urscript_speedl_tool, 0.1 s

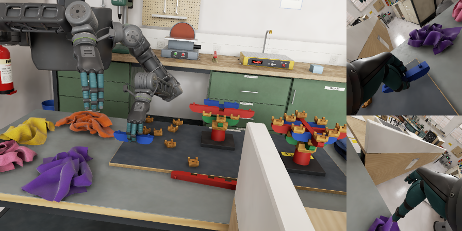R -193 244 774, 0 100 0, 37 0 -93, 96, tips 15 -12 123, 21 106 124, 4 106 125, -13 107 122. L -114 474 1041, 0 100 0, 14 0 99, 15, tips 15 -29 124, 25 -59 126, 6 -60 125, -10 -40 61. Base. Camera 549, 2 34 94, 100 -7 0

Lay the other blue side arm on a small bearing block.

speedl(in_tool([0.000, 0.000, 0.000, 0.00, 0.00, 0.00]), a=5) # right
rq_move(0) # right
set_thumb([0.000, 0.000, 0.000]) # right
set_index([0.000, 0.000, 0.000]) # right
set_middle([0.000, 0.000, 0.000]) # right
set_ring([0.000, 0.000, 0.000]) # right
speedl(in_tool([-0.194, 0.084, -0.102, 0.00, 0.00, 0.00]), a=5) # left
rq_move(254) # left
set_thumb([0.000, 0.000, 0.000]) # left
set_index([0.000, 0.000, 0.000]) # left
set_middle([0.000, 0.000, 0.000]) # left
set_ring([0.000, -0.005, -0.016]) # left
set_base([0.000, 0.000, 0.00])
